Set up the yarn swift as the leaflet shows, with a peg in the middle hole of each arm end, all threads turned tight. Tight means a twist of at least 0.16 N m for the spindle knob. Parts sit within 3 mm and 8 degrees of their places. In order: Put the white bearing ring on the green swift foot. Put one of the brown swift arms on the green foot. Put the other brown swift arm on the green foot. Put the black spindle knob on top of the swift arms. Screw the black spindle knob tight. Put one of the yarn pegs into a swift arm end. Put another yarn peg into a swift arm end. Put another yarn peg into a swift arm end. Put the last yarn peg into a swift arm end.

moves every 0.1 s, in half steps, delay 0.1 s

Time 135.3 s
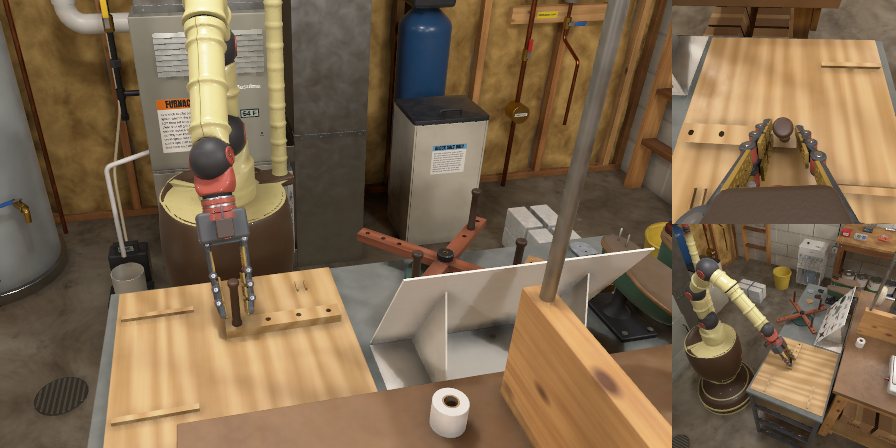C531 R450680475517585451405500468036e426555590

hold
hold
hold
hold
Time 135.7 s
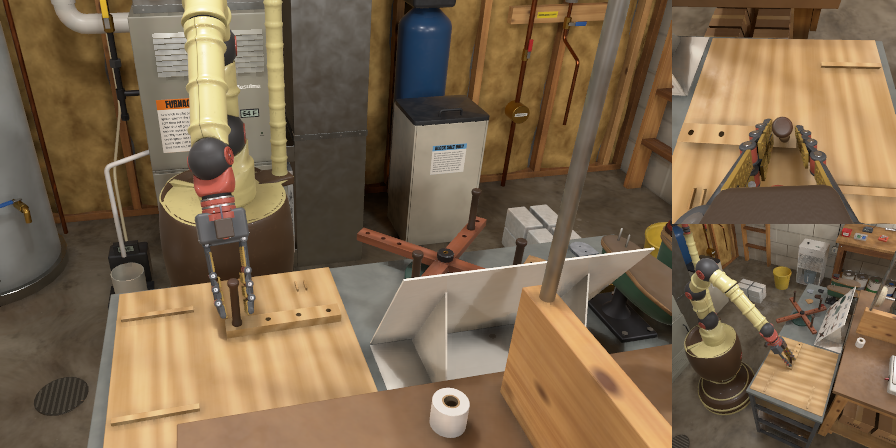C531 R450680475518585450405500467034e426556590

hold
hold
hold
hold
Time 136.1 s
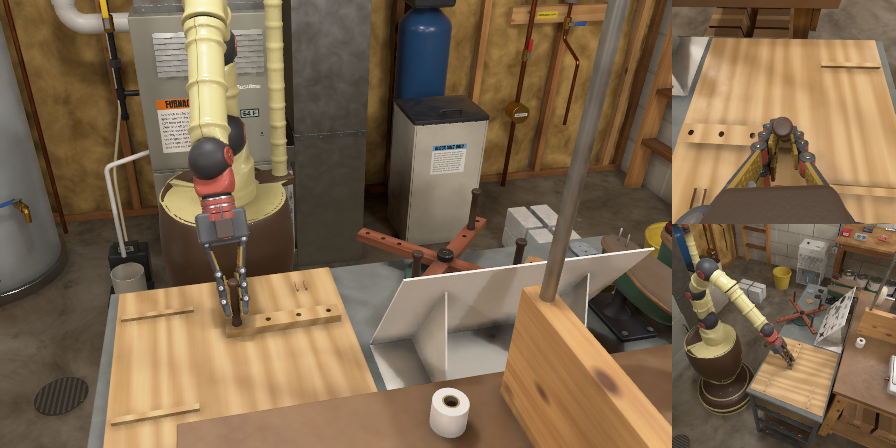C531 R450680475518585450405500467015e426556590

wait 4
R499496501
hold
hold
R500478503
R501460504
R511446514500498500500
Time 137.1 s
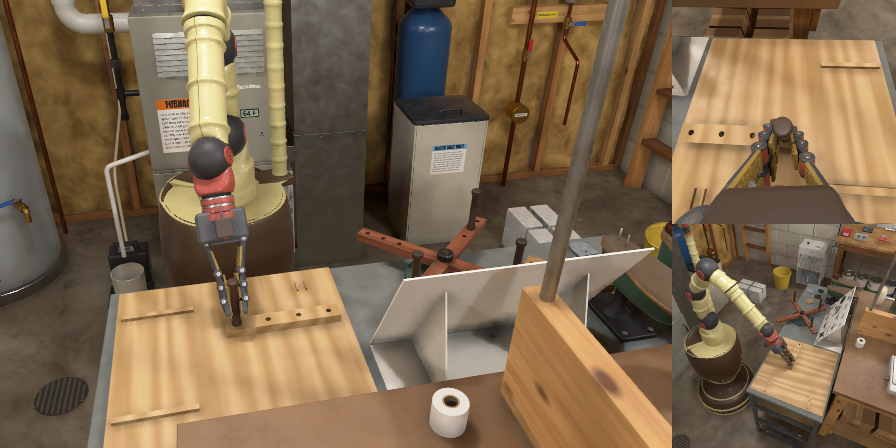C531 R450679475518585450405501467015e426555591

R527448527500492500500
R553452546500484500500
R572458563500476500500
R585466576500472500500
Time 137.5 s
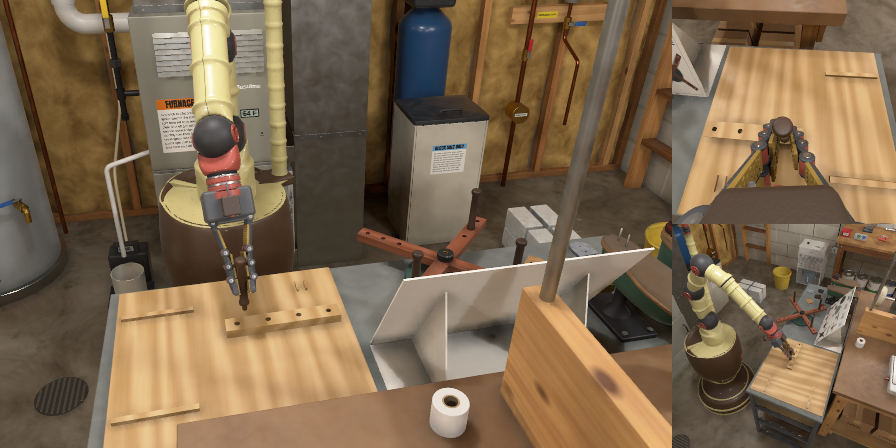C531 R455669480520585451407500463015e425552599

R591470582501468499500
R592476583503466500500
R592476583501464499500
R592478583501462499500
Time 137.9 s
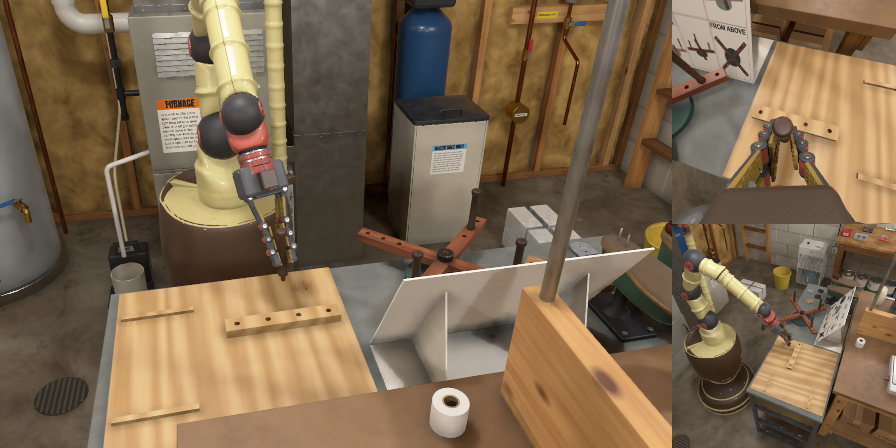C531 R473663496529585456417499444015e425550611

R592478583503462497500
R592480580503462497500
R594480582503462497500
R592482583501462499500
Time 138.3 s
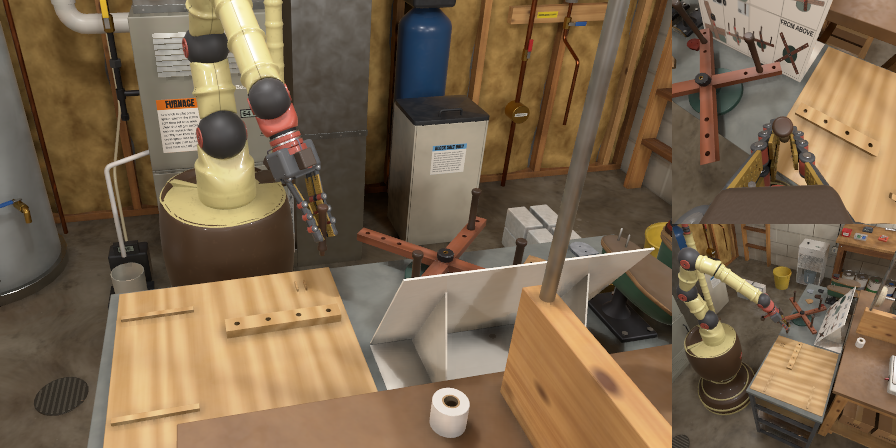C531 R492659512539585464433499425015e423550617

R592482583501464499500
R589490583501466499500
R585498579503470497500
R571518565503474497500
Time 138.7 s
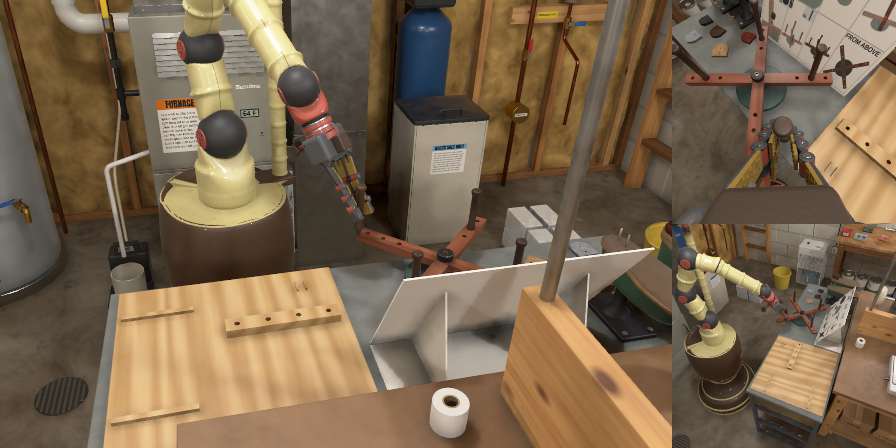C531 R511657528546585475453499412015e422550619

R553532549503478497500
R530540530500486497500
R513534516500492497500
R501522507
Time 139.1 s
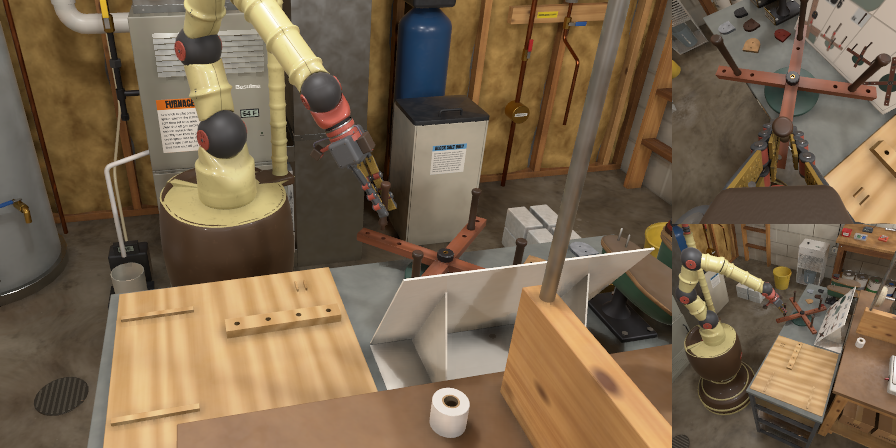C531 R523663539549585482467500406015e426551615

hold
hold
hold
hold
hold
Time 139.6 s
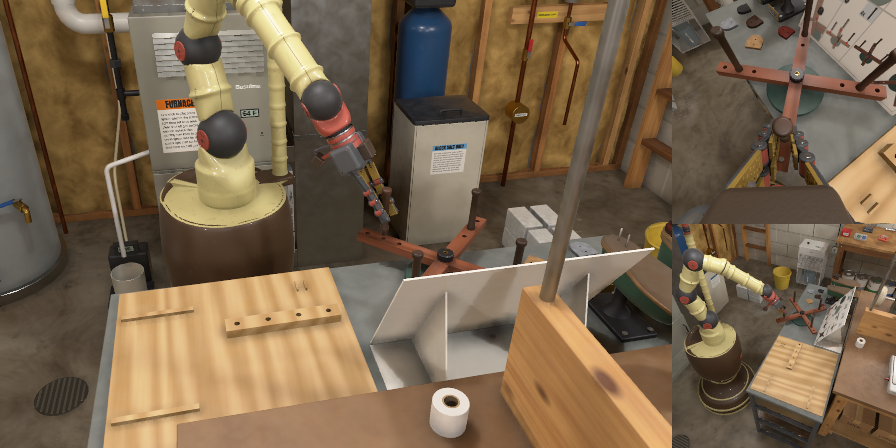C531 R524666539550585483468500405015e427552614

R496496499
hold
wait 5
R497500500
R499502501
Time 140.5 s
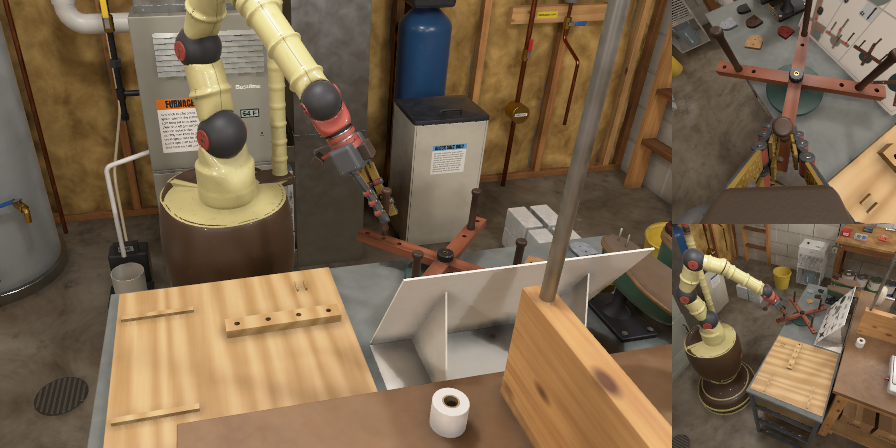C531 R523666539550585483468500405015e427552614

R499504501
R499504501
R496504501
R497506500
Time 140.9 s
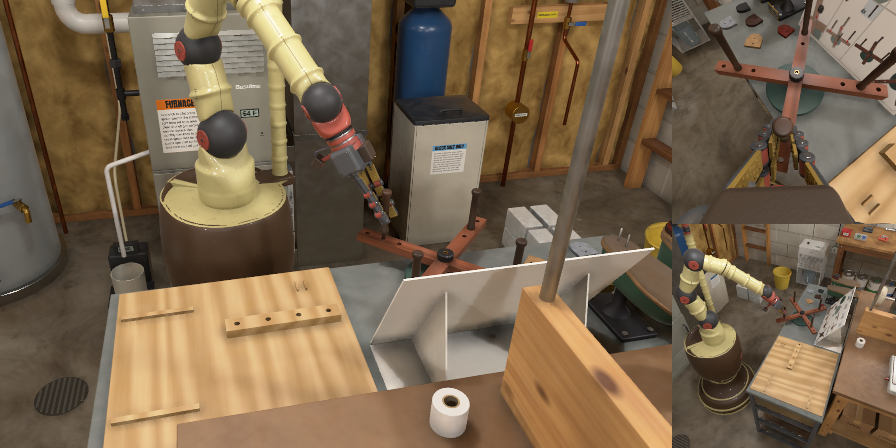C531 R524667539550585483468500405015e427552614

R497506500
R497508500
R497506500
R497508500
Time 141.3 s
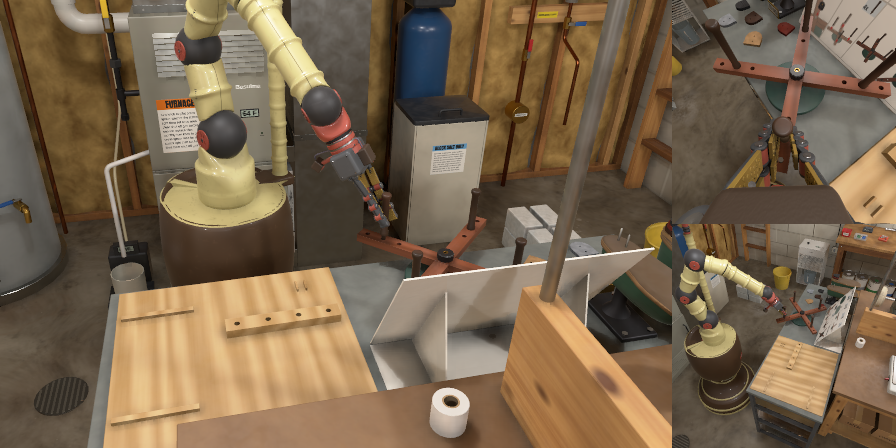C531 R524669539550585484468500405015e428552613

R499506501
R499506501
R499506501
R497506500
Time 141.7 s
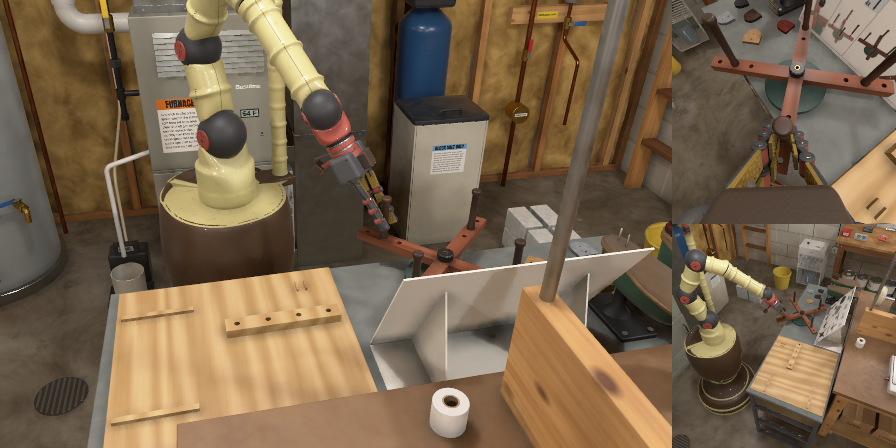C531 R524671539550585483468500405015e429553612

hold
hold
R496498501
hold
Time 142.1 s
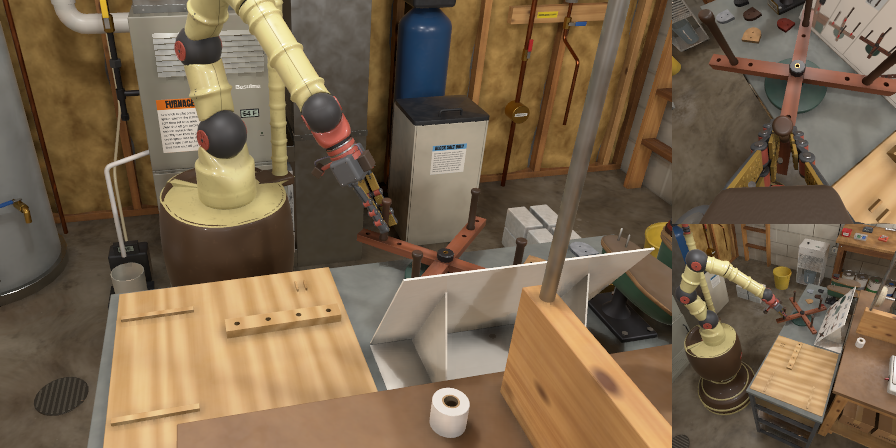C531 R524672539550585483468500405015e429553612

hold
hold
R499496501500500500521
hold
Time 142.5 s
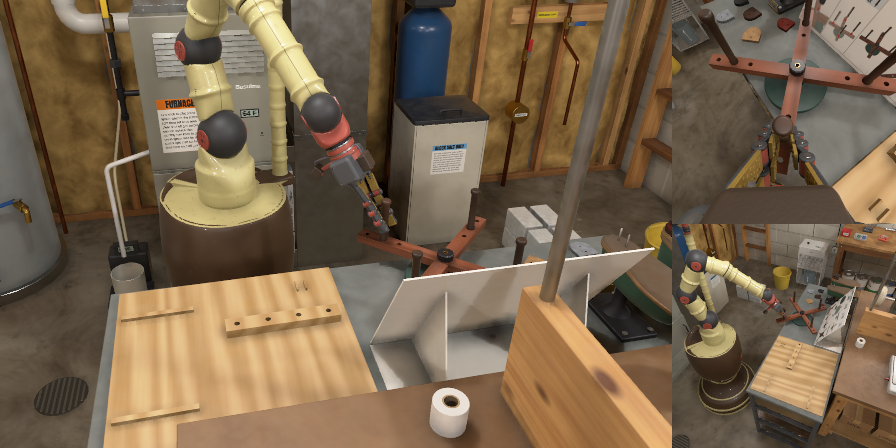C531 R523672539550585483468500405015e429553612

hold
R497498500
hold
hold
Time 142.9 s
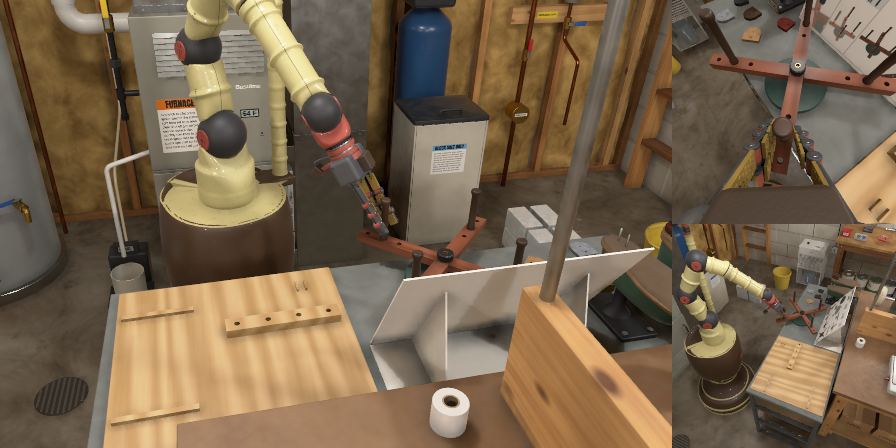C531 R524672539550585483468500405033e429553612

hold
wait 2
R484486504
R472476509
R455462514
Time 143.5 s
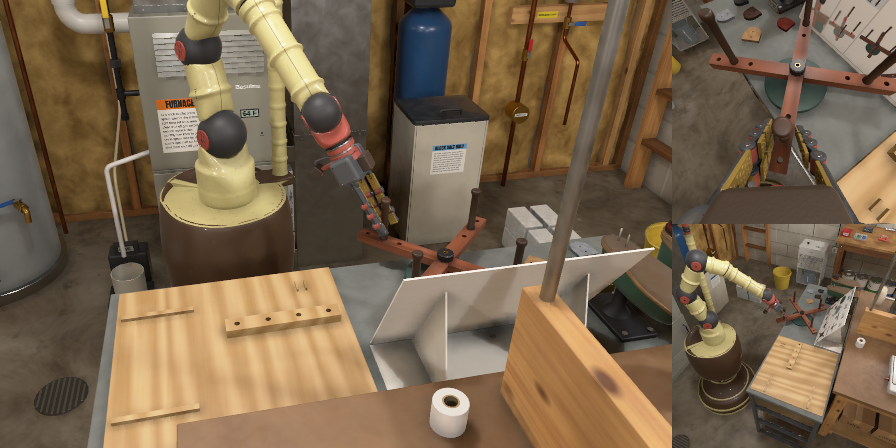C531 R523672539550585483468500405036e428553612

R445456519500500500524
R442450516
R439446510
R442434493
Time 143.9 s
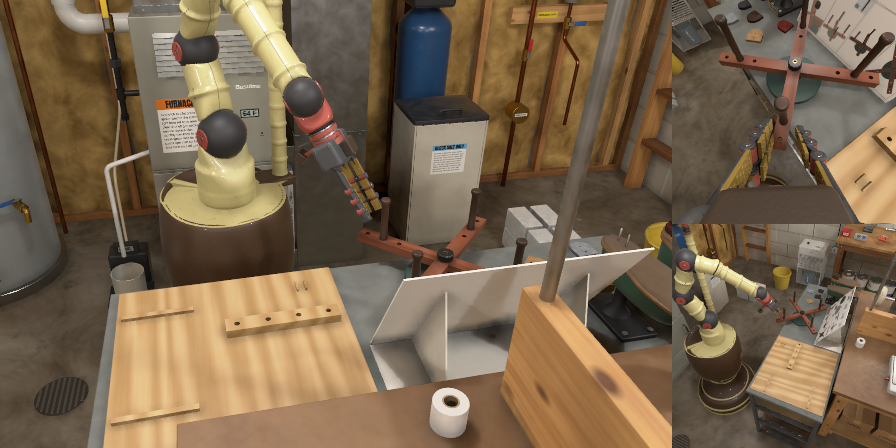C531 R513664543551585483468500405036e419552622

R445422476
R448422468
R450432468
R460448475
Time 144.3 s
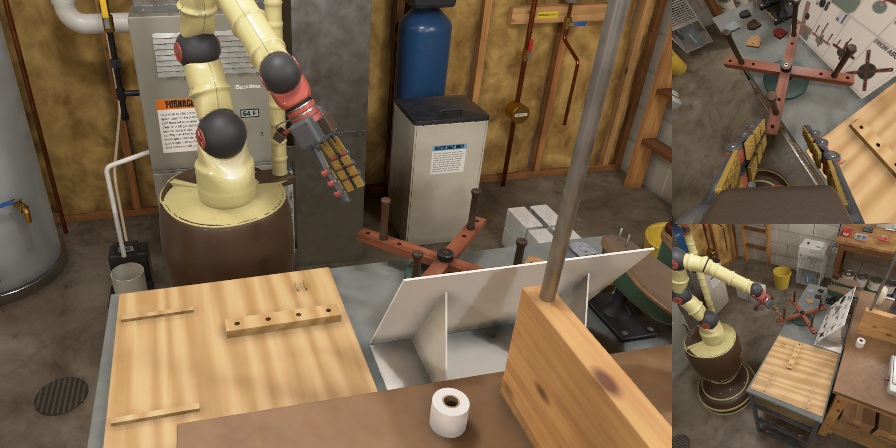C531 R502650540551585483468500405060e414551631

R472464483
R484480490
hold
hold
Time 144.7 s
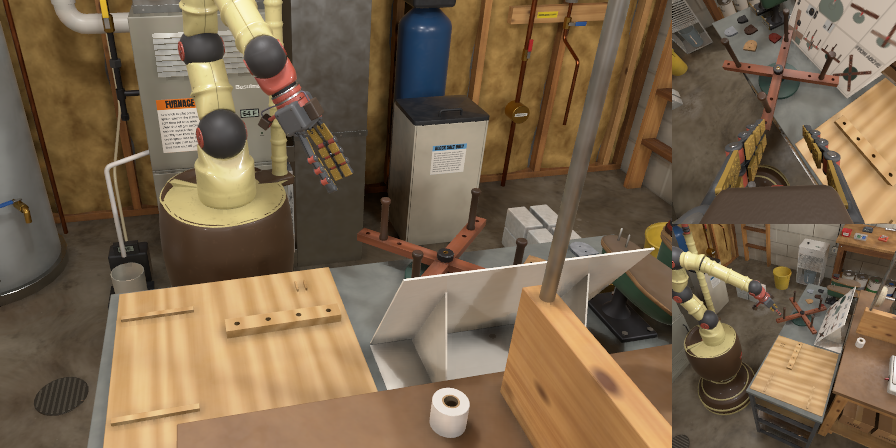C531 R496642536550585483468500405060e414550634

hold
hold
hold
hold
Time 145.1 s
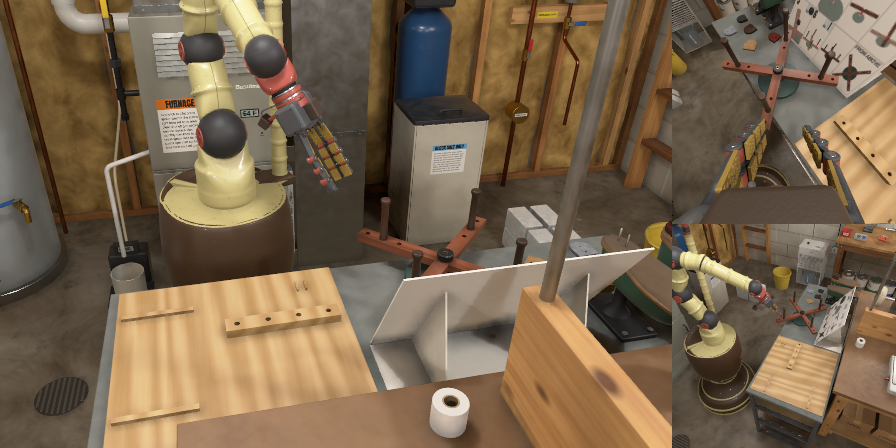C531 R496642535550585483468500405060e414550634

hold
hold
hold
hold
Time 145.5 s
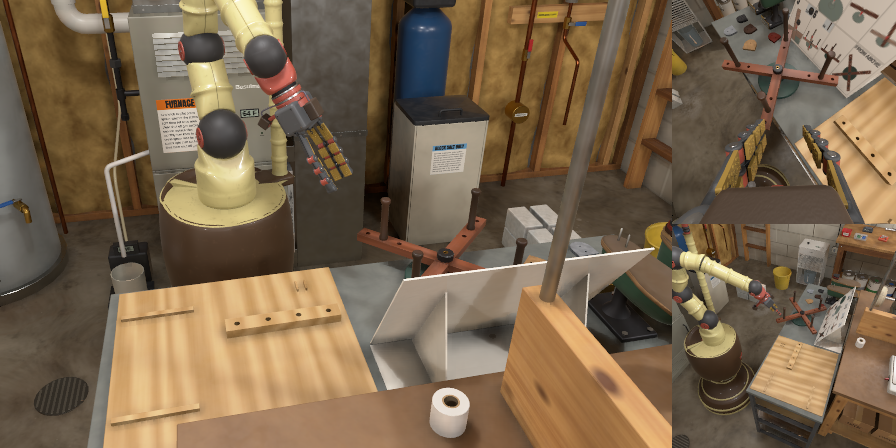C531 R496642535550585483468500405060e414550634

hold
hold
hold
hold
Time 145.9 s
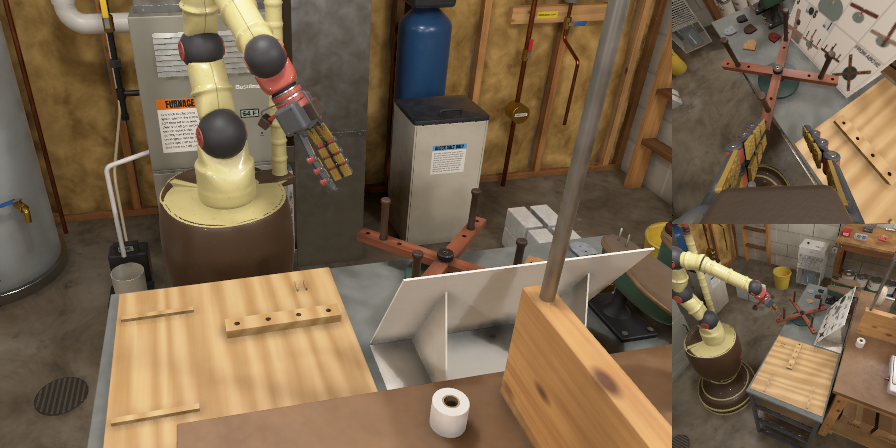C531 R496642535550585483468500405060e414550634

done
